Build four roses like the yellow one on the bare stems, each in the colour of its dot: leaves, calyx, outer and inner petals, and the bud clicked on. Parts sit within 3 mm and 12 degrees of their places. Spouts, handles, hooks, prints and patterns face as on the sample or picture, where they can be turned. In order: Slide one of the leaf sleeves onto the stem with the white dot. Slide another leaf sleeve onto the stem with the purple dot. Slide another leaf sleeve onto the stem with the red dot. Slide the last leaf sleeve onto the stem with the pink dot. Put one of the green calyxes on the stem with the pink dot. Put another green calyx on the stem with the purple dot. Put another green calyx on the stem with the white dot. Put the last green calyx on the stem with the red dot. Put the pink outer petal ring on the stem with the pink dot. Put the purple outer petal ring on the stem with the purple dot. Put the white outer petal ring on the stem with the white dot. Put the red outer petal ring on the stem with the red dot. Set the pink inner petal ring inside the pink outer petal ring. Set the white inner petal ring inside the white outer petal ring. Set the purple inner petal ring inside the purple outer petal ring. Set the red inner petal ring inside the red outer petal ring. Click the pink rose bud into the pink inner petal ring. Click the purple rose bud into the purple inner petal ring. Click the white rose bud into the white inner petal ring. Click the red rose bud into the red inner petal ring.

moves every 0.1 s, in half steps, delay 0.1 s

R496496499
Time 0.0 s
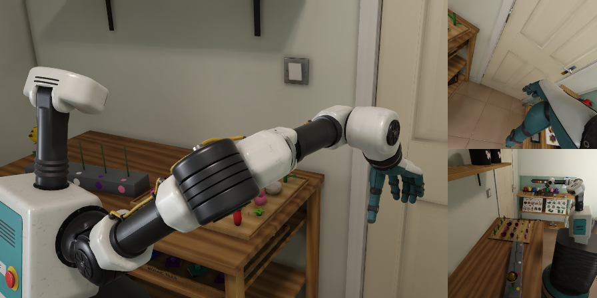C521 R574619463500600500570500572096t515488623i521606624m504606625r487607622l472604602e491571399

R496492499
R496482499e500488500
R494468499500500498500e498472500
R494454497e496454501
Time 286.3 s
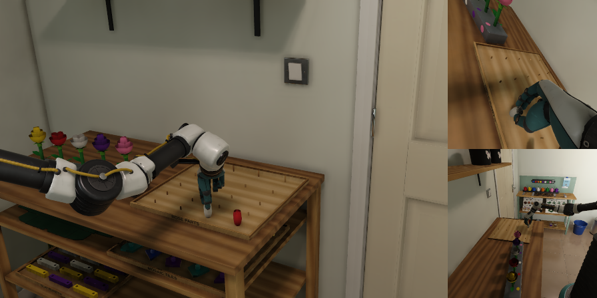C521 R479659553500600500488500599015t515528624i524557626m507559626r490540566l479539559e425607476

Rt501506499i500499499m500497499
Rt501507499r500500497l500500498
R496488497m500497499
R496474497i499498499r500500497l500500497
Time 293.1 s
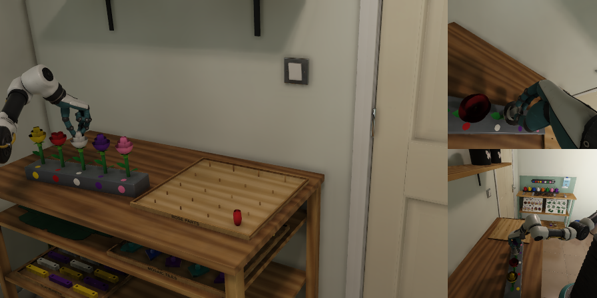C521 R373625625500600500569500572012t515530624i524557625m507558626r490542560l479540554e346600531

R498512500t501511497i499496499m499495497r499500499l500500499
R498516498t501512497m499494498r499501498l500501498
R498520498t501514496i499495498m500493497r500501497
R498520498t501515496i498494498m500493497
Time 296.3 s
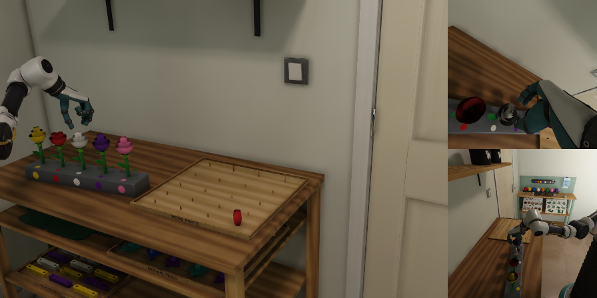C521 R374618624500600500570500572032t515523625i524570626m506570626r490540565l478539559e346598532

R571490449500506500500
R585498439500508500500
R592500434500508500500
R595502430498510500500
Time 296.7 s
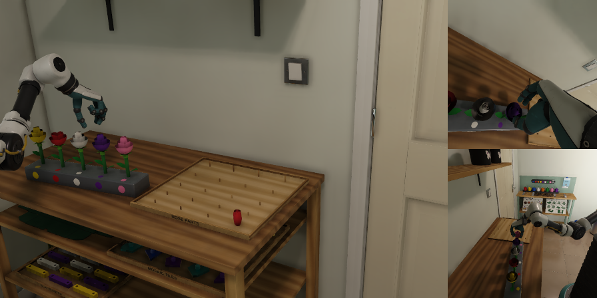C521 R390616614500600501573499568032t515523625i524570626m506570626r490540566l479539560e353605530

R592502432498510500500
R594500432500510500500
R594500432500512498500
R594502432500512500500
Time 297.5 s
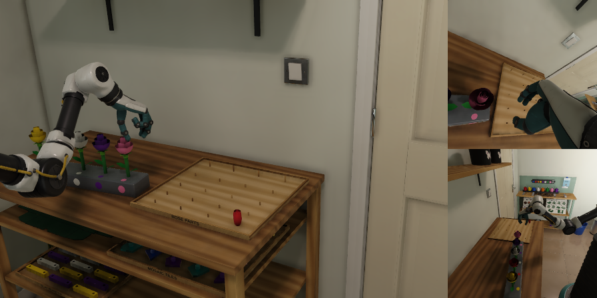C521 R429620588500600500583500556032t515523625i524570626m506570626r490540566l479539560e381618516

R588530435498512498500
R588530435500514498500
R590532436500514500500
R589530438500512500500
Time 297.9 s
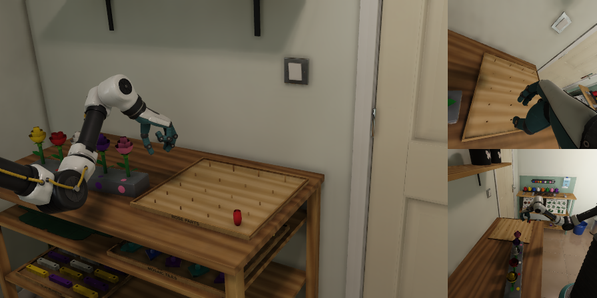C521 R448627575500600500588500548032t515523625i524570626m506570626r490540566l479539560e396622503

R590532436500512500500
R590532436500512498500
R590530436500512498500
R590530436500512500500
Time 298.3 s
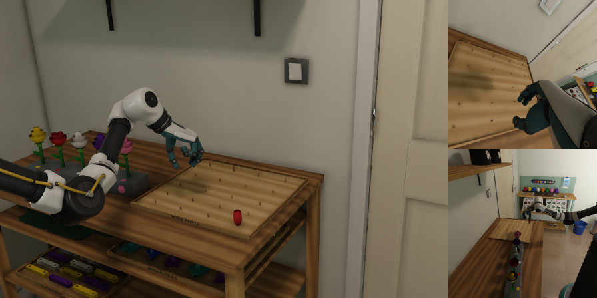C521 R467634562500600500591500540032t515523625i524570626m506570626r490540566l479539560e410621488

R590530436500512500500
R587532437500510500500
R587532437500508498500
R583530439500508498500
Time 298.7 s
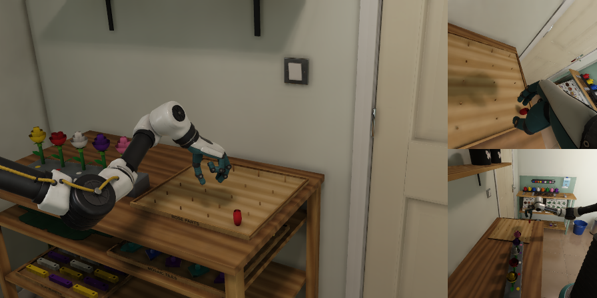C521 R485641550500600500594500533032t515523625i524570626m506570626r490540566l479539560e420616476

R569530449500506498500
R551536462500504500500
R528536476
R512526488500502498500
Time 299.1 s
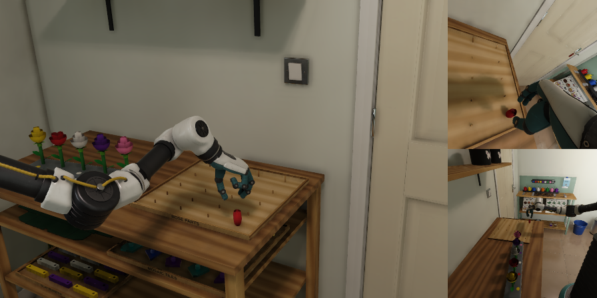C521 R499649541499600500595501530032t515523625i524570626m506570626r490540566l479539560e424612471

R501514496
hold
hold
R498496500
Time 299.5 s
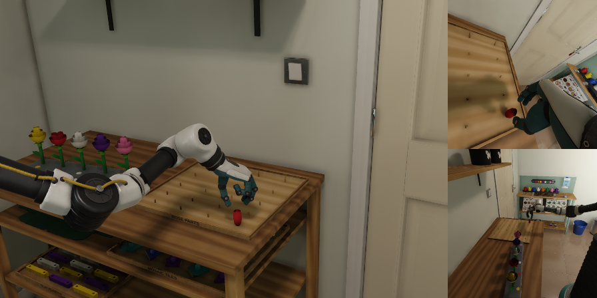C521 R500652540500600500596500529032t515523625i524570626m506570626r490540566l479539560e423613471

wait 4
R496496497
hold
hold
hold
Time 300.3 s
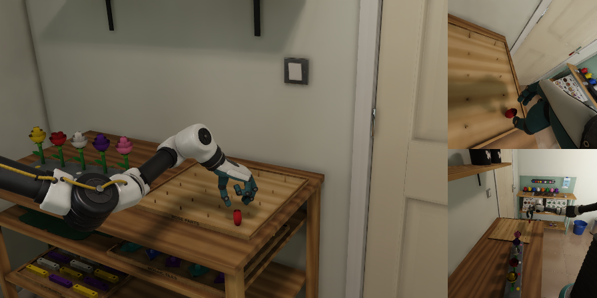C521 R500652540500600500596500529032t515523625i524570626m506570626r490540566l479539560e423613471

R496508499
R496520501
R496528501
R496522499
R496516497
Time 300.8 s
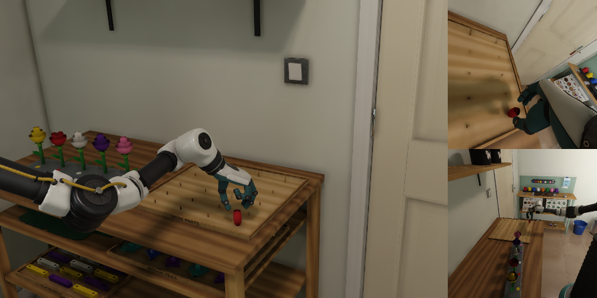C521 R500656540500600500596500529032t515523625i524570626m506570626r490540566l479539560e422614472

R496510497
R498504498
hold
hold
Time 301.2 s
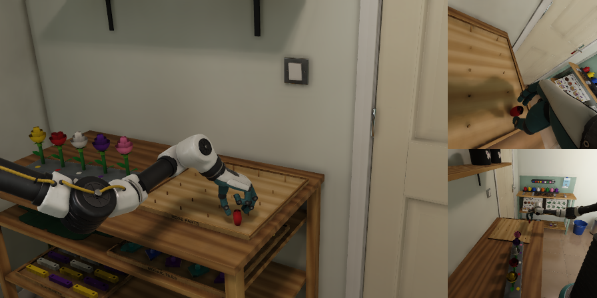C521 R500659540500600500596500529032t515523625i524570626m506570626r490540566l479539560e421615473

hold
Rt500506500i500494500m500494500
hold
Rt500506500i500494500m500494500
Rt500505500i500494500m500494500
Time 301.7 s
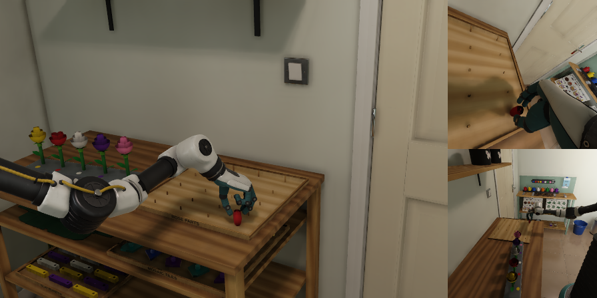C521 R500660540500600500596500529022t515528625i524565626m506565626r490540566l479539560e421615473

Rt500505500i500494500m500494500
Rt500505500i500494500m500494500
Rt500500499i500494500m500499500
Rt500505498i500498499m500498498
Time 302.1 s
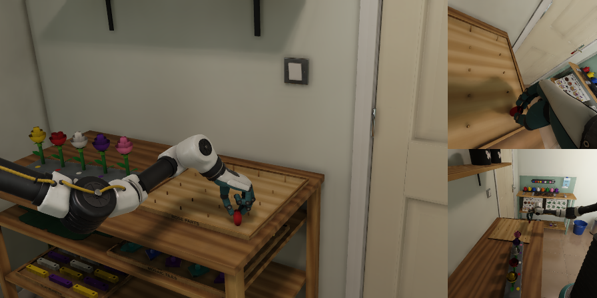C521 R500659540501600500596499529014t515531625i524559626m507560626r490540566l479539560e421615473

Rt500510497i499497498m500496497r500500497l500500497
Rt501509498i499499499m500497499
R496486499t501507498r500500497
R496472499t501506499r500500497l500500498
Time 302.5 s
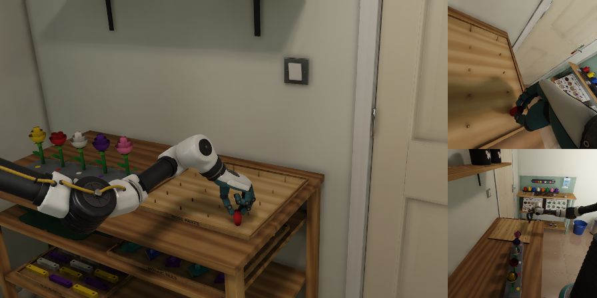C521 R500659540500600500596500529013t515532624i524560626m507561626r490540563l479539557e421615472

R494452501i499496499l501501498
R487436504500498500500m499496498r500501498l501501498
R471430514500496500500r500501498l500501498
R448434530500492500500
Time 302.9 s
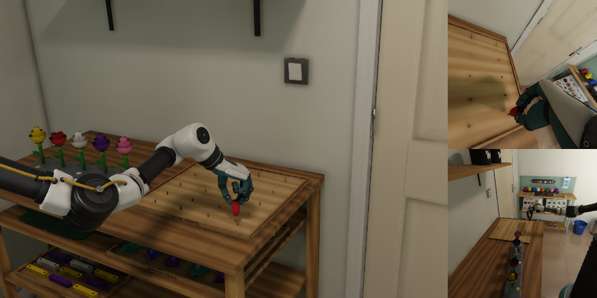C521 R499650541501600500595499530013t515532625i523559626m506560626r490540561l479540555e423613471

R425446546500488502500t501507498m500497499r500501498
R412450554500484500500
R405452559500482500500l500500499
R405452557500482500500t500508498
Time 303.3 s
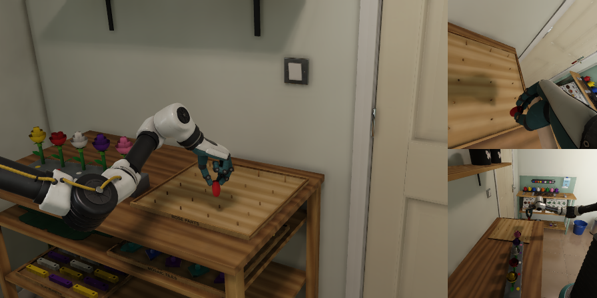C521 R484639550501600500592499538013t515532625i523559626m506560626r490541559l478541554e422614473

R403452559500480502500i500496498r500501499
R403452559500478502500l501500499
R405452557500476500500m500496498
R405450559500476500500
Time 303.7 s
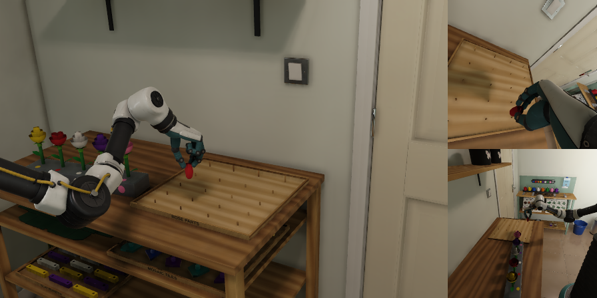C521 R465631562500600500586500551012t515532625i524559625m506560626r490542558l478541553e415618482

R405452557500474500500
R403452559500474502500
R405452557500474500500
R405450557500474500500
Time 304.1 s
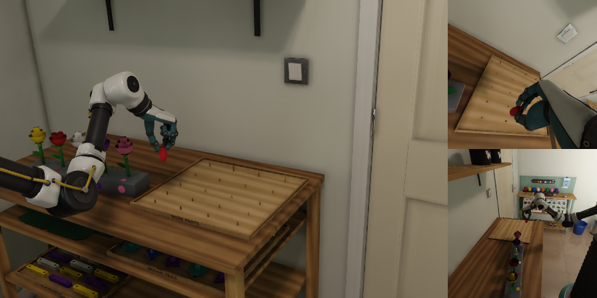C521 R446621574500600500576500565012t515532625i524559625m506560625r490542558l479541552e404621496

R405452557500472500500
R405452557500472500500
R403458559500472502500
R401466561500472502500
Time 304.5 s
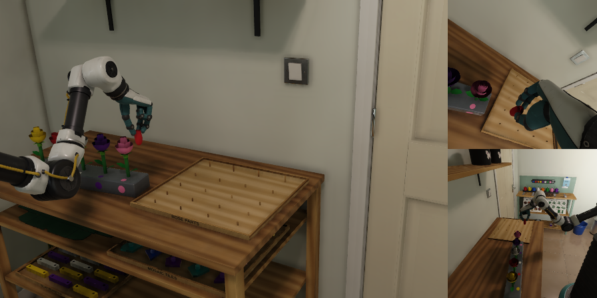C521 R427612586501600500562500579012t515532625i524559625m506560625r490542558l479541552e390618511

R401480561500474500500
R399490560502474500500
R397494562502474500500
R397496562502474500500
